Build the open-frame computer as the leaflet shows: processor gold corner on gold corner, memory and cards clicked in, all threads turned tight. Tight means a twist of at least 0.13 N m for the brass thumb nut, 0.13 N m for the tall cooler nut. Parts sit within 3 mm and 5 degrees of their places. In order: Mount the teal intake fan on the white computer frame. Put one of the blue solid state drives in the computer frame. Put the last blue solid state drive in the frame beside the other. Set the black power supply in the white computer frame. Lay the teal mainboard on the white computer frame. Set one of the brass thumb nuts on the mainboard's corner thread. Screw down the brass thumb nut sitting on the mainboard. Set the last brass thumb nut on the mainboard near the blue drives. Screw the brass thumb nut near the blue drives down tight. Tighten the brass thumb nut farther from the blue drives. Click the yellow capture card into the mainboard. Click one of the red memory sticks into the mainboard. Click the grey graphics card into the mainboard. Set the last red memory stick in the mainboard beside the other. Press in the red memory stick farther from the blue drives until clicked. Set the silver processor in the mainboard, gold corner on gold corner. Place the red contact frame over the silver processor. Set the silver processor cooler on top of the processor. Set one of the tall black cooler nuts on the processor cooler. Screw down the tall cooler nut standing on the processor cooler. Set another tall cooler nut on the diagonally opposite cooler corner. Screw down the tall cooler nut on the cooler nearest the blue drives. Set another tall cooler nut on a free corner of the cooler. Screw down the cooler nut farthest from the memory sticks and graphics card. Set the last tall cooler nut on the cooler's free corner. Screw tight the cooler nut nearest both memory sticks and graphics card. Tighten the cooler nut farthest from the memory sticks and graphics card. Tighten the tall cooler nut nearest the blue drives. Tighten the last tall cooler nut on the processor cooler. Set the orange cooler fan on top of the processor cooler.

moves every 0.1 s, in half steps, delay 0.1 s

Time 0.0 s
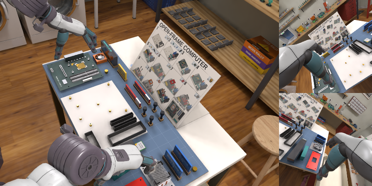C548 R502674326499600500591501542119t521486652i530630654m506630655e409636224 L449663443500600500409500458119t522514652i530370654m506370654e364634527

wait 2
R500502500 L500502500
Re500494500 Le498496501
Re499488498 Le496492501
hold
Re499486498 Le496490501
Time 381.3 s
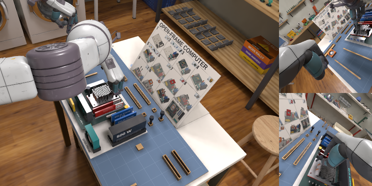C548 R489705433500600499553499415010t519534654i524574654m508554593e461603355 L426686509499600501400499490000t530446600i526440654m508446593e293603539

R513502523
R523502520t505504500
R530500504t506505500
R528498490t506507499
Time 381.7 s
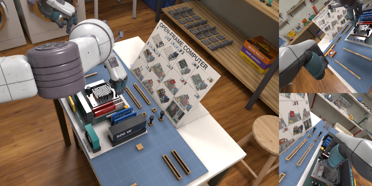C548 R492705438499600499553499415013t519533654i523578655m508554593e460605359 L425686509499600501400499490000t530446600i526440654m508446593e293603539

R515494500t504509499
R499492517t501511498
R491492519
Rt498502499
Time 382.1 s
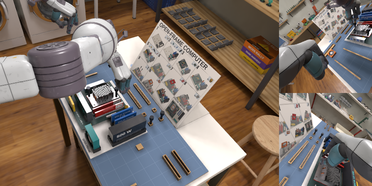C548 R495704438500600499552499415007t525539653i523578655m508555593e460605360 L426686508499600501400499491000t530446600i526440654m508446593e294603539

Rt497497500
Rt497496501
R502498499t498495501i500502500
R500488500t499494500i499505500
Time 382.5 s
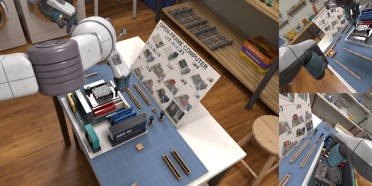C548 R494704439500600499552499415007t522539653i523578655m508555593e460605361 L426686509499600501400499490000t530446600i526440654m508446593e294603539

R502476499
R508460491500496500500
R519452480500492500500i500501500
R539466462500484500500
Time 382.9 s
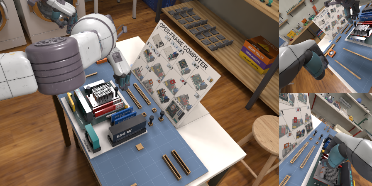C548 R495698438500600499554499416015t521534653i523583655m508555593e460600357 L426686509499600501400499490000t530446600i526440654m508446593e293603539

R559488445500476500500
R577506428501468502500e513482417
R590508417502462501500e512480407
R591508413502460499500
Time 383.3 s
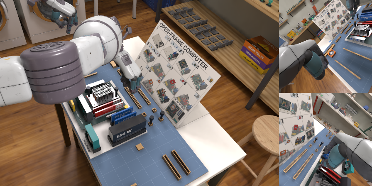C548 R509695426499600499569500428015t521534653i523583655m508555593e463596342 L426686509499600501400499491000t530446600i526440654m508446593e293603539

R586510416502462499500
R572512431501468498500
R556516448501476498500
R533534470502486499500
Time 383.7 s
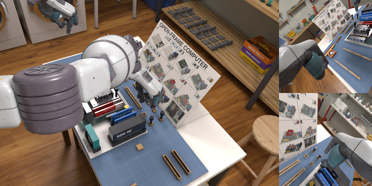C548 R525697412499600499584500446015t521534653i523583655m508555593e464596328 L426686509499600501400500491000t530446600i526440654m508446593e293603539

R515550487500494500500
R505550496499498498500
R502534501
R500516500
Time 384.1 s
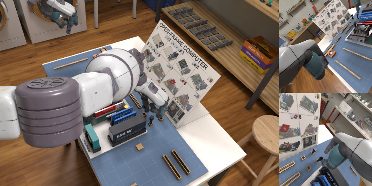C548 R529707407499600499588500452015t521534653i523583655m508555593e465601325 L426686509499600501400499490000t530446600i526440654m508446593e294603539

hold
hold
hold
hold
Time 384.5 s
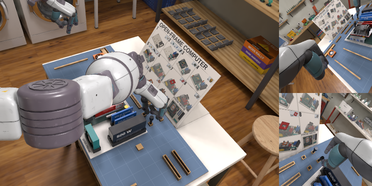C548 R529708407500600499588500452015t521534653i523583655m508555593e465602326 L426686509499600501400499490000t530446600i526440654m508446593e294603539

R501512502
R498524501
R498532501
R501528502
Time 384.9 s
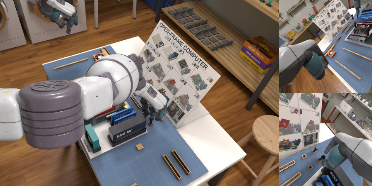C548 R529712407500600499588500452015t521534653i523583655m508555593e465604326 L426686509499600501400499490000t530446600i526440654m508446593e294603539

R500518500
hold
hold
hold
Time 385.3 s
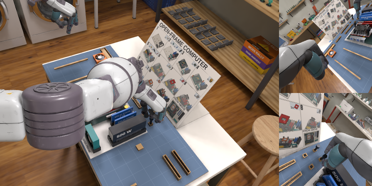C548 R529714408500600499588500452015t521534653i523583655m508555593e465605327 L426686509499600501400499491000t530446600i526440654m508446593e294603539

Rt500501500i500498500
Rt500504500i500495500
hold
Rt500504500i500495500
Rt500503500i501495500
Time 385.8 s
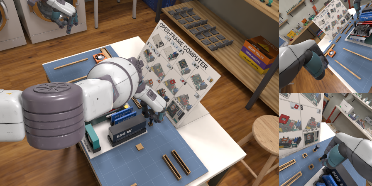C548 R529715408500600499588500452009t521537653i523578655m508554593e465605327 L426686509499600501400499490000t530446600i526440654m508446593e294603539

Rt500503500i501495500
Rt500503500i501494500
Rt500499500i500498499
Rt500503499i500496498m500500499
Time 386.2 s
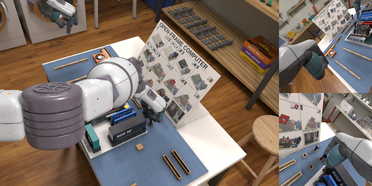C548 R529714407500600499588499452005t521539653i524574656m508554593e465605327 L426686509499600501400499490000t530446600i526440654m508446593e294603539

Rt501507498i501493497m501499496
Rt501510498i501492498
Rt501509498m500500496
Rm500500496
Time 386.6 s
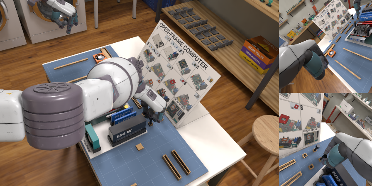C548 R529714407500600499588500452004t521539653i524573654m509554590e465605327 L426686509499600501400499490000t530446600i526440654m508446593e294603539

Rm500500496
Rm500500496
R501498502
R500488500m500500496
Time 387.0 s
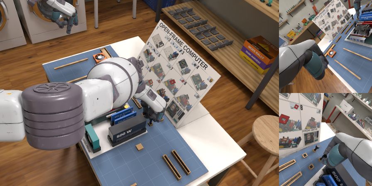C548 R529714407500600499588499452003t521540653i524573655m509554584e465605327 L426686509499600501400499490000t530446600i526440654m508446593e294603539

R498472501
R497446503m500500496e497466490
R492426509500498500500e495452491
R478422523500494500500m500501498
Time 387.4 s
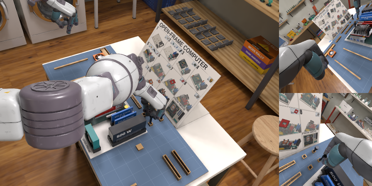C548 R529709408500600499588499452003t521540653i524573655m509554581e465602326 L426686509499600501400499490000t530446600i526440654m508446593e294603539

R458432541500492500500
R434452565500486500500
R417464580500482500500
R407472590499480502500
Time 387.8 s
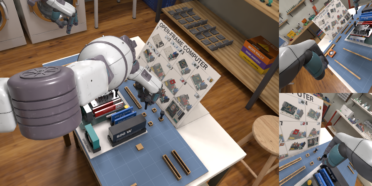C548 R518694418501600500591499459004t521540653i524573655m509555579e464592328 L426686509499600501400499491000t530446600i526440654m508446593e294603539

R408468592499480502500e492474552
R406470592500480500500e490470557
R409472589500480500500
R417478579501482502500
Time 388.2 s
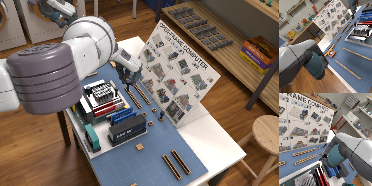C548 R500688435501600499596499471004t521540653i524573655m509555579e462587337 L426686509499600501400499491000t530446600i526440654m508446593e294602539

R430486568501484502500
R449516548501488502500
R468546532500492500500
R486568515500496500500
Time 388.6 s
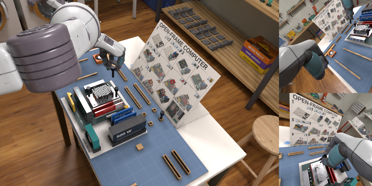C548 R484687450501600499599499483004t521540653i524573655m509555579e460588349 L425686509499600501400499490000t530446600i526440654m508446593e294602539

R495576506
R500562500
R500540500e501518510
R502516499
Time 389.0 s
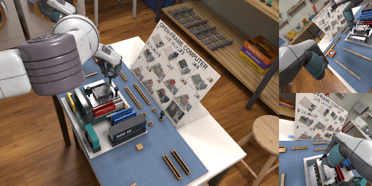C548 R483700451500600499599499485003t521540653i524573655m509555579e461595352 L426686509499600501400499490000t530446600i526440654m508446593e294603539

Rt501509498i501491498m500501500
hold
hold
hold
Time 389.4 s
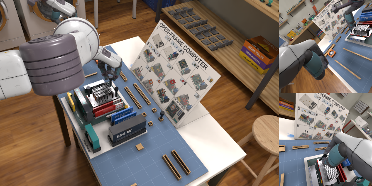C548 R483702451501600499599499485003t521540653i524573655m509556579e461595353 L426686509499600501400499490000t530446600i526440654m508446593e293603539

R499504498
R501504496
R501504496
hold
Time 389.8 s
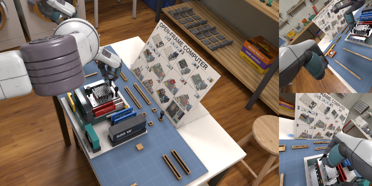C548 R483703450501600499599499485003t521541653i524573655m509556579e461595352 L426686509499600501400499490000t530446600i526440654m508446593e294603539

hold
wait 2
R500506500499500498500
R498510501499500496500
R500514500499502496500
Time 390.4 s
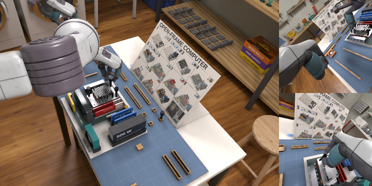C548 R483704450502600499599498485003t521541653i524573655m509556579e461596353 L426686509499600501400499490000t530446600i526440654m508446593e294603539

R502512499499506498500
R502508499500520500500
R500504500500538500500e497534526
R500504500498554501500e497554532
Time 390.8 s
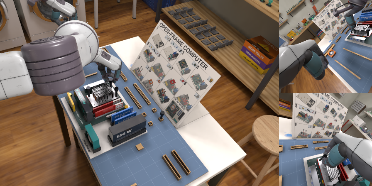C548 R483705450503600499597497475004t521540653i524573655m509556579e460600356 L425686509499600501400499490000t530446600i526440654m508446593e294603539

R498504501498564499500
R499504502498560499500
R499502502498548499500
R498498501498532501500
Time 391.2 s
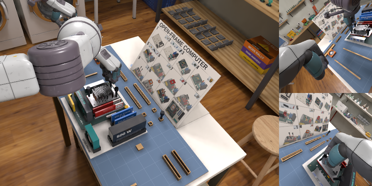C548 R483706450503600498580497441004t520540653i524573655m509556579e459607363 L426686509499600501400499490000t530446600i526440654m508446593e294603539

R500494500498518501500e492494523
R500494500500508500500
hold
hold
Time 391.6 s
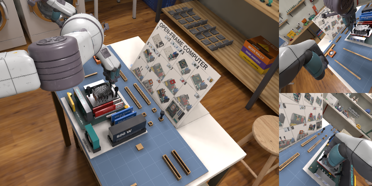C548 R483705450502600497570496429004t520540653i524573655m509556579e458607367 L426686509499600501400499491000t530446600i526440654m508446593e294603539

hold
R500500500
Rt503509498
hold
hold
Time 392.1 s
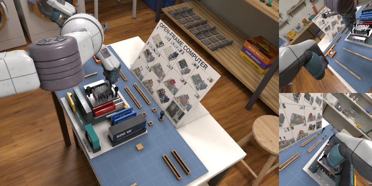C548 R483705450502600497570496429004t521540653i524573655m509556579e458607367 L426686509499600501400499490000t530446600i526440654m508446593e293603539

R500500500
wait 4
Rt501504499i500496499
Rt500499500i500501500
hold
Rt500499500
Rt500499500i500501500
Rt501498500i500502500
Rt500496500i499504500
Rm500500501
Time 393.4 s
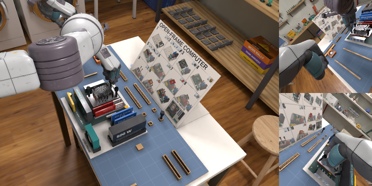C548 R483705450502600497570496429009t521536653i524576656m509556579e458607367 L426686509499600501400499490000t530446600i526440654m508446593e294603539

Rt500499500i499504499m500501504
Rt501502500i500502499m500498508
Ri500501500m500496507
Rm500499507
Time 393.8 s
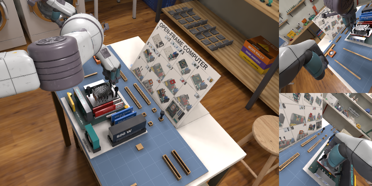C548 R483705450502600497570496429010t521536653i523580655m509554586e458607367 L426686509499600501400499490000t530446600i526440654m508446593e294603539

R500498500500496500500t500501500i500499500m500500506
R500496500501488502500m500502504
R501496502501478502500m500500503
R501500502501466504500
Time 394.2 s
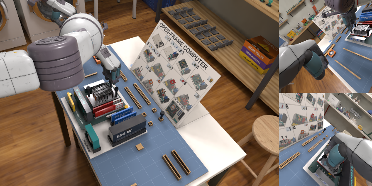C548 R483705451501600497576497435009t521537653i523579655m509554592e458606365 L426686509499600501400499491000t530446600i526440654m508446593e294603539

R501500502502464506500
R502498499501472504500
R500498513501484502500
R497500532
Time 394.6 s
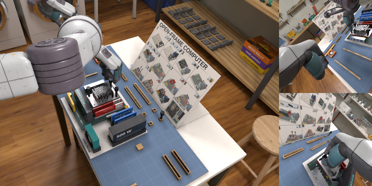C548 R483705451499600497587499451009t521537653i523579655m509554592e459604361 L426686509499600501400499491000t530446600i526440654m508446593e294603539

R487502535
R477500515
R482500495
R499498482
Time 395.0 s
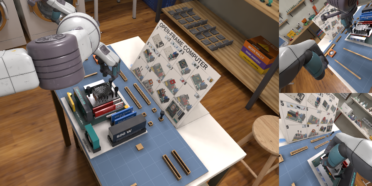C548 R480705456499600497588499452010t521537653i524581655m509554592e458604365 L426686509499600501400499490000t530446600i526440654m508446593e294603539

R502500472i499497499
R493500469
R478500473i498497499
R470500490
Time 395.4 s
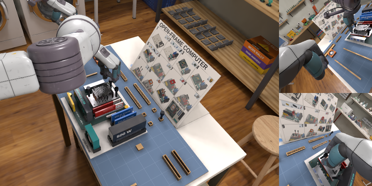C548 R480705451499600497588499452011t521537653i523584656m509554592e459604361 L426686509499600501400499491000t530446600i526440654m508446593e294603539

R483500490i500492499
R506500479i501491498
R532500474i501490498
R546500480i500495499
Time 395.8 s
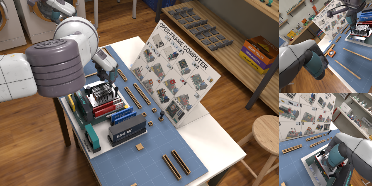C548 R480705447499600497588499452007t521537653i524576654m509554592e461603357 L425686509499600501400499490000t530446600i526440654m508446593e293603539

R536500496i500502501
R512500511i499504501
R502500522
R507500525t505504500
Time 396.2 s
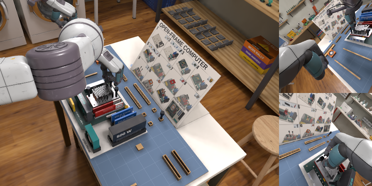C548 R484705448499600497588500452011t518534654i523578655m509554592e460604358 L426686509499600501400499491000t530446600i526440654m508446593e294603539

R516500520i500501500
R524500510t506506499
R514500513t504508498
R490500524t502509498
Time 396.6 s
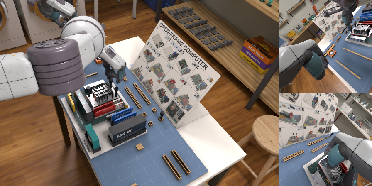C548 R487705452499600497588500452011t524535654i523579655m509554592e460605361 L426686509499600501400499490000t530446600i526440654m508446593e293603539

R466500527t500507498
R451500517t498500500
R465500500t497497501
R492500486
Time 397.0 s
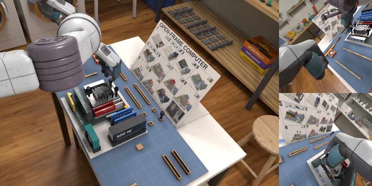C548 R481705456499600498588499452007t523540652i524582656m509554592e458605364 L426686509499600501400499491000t530446600i526440654m508446593e294603539

R499502475
R491500469i499496499
R479500477i499495499
R472500491i499492498
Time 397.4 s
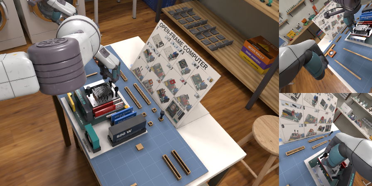C548 R480705451499600498588499452011t521537653i523584656m509554592e460604360 L426686509499600501400499491000t530446600i526440654m508446593e294603539

R485500492i500491498
R506500479i501490498e505490480
R532500474i501490498
R547500482i500495499
